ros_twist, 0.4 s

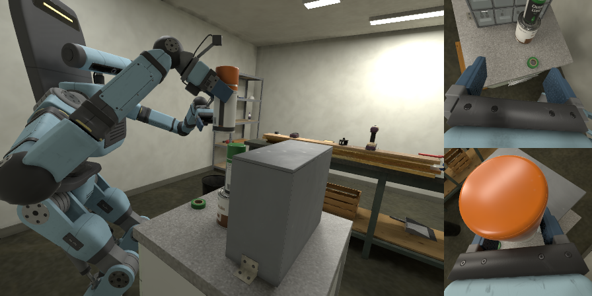R 585 -485 451, 84 10 -54, 12 -99 0, 65. L 587 -93 314, 31 -76 -58, -93 -38 0, 94. Camera 512 -1092 434, 13 97 -21, 99 -12 6

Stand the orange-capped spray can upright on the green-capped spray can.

right_twist: {linear: {x: 0.031, y: 0.047, z: -0.013}, angular: {x: 0.00, y: 0.00, z: 0.02}}
right_gripper: {position: 0.055}
left_twist: {linear: {x: 0.001, y: 0.002, z: 0.000}, angular: {x: 0.00, y: 0.00, z: 0.00}}
left_gripper: {position: 0.094}
